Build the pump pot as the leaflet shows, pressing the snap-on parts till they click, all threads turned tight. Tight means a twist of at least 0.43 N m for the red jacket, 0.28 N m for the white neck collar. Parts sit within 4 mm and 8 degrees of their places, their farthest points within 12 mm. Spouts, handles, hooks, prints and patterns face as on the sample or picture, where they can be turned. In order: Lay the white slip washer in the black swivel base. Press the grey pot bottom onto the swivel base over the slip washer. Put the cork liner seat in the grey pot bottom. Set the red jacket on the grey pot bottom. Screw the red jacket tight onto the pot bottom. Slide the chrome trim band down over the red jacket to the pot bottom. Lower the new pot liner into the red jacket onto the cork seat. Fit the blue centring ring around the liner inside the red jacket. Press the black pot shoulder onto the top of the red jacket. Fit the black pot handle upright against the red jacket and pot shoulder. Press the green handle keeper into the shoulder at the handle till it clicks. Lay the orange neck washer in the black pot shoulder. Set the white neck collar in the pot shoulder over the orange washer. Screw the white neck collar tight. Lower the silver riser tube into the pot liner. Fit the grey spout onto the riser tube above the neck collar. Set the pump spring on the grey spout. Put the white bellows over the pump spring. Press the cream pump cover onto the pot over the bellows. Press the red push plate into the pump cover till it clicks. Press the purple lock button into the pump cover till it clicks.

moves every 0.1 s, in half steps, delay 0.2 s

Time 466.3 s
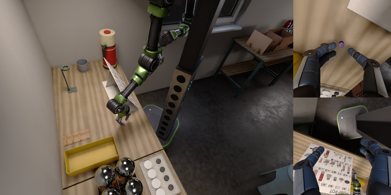C548 R535687521500600500581500442092t500445646i512554647m488554647e598633581 L482748410500600499572500569029t500523646i512478647m488478647e517642450

L500528500
L500514500
hold
hold
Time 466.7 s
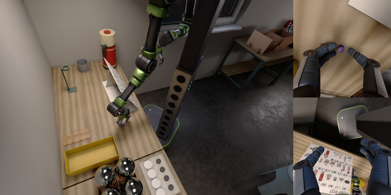C548 R535687521500600500581500442092t500445646i512554647m488554647e598633581 L482756410500600499572500569029t500523646i512478647m488478647e512641445

hold
Lt500495500i500505500m500504500
Lt500494500m500505500
Li500506500m500505500
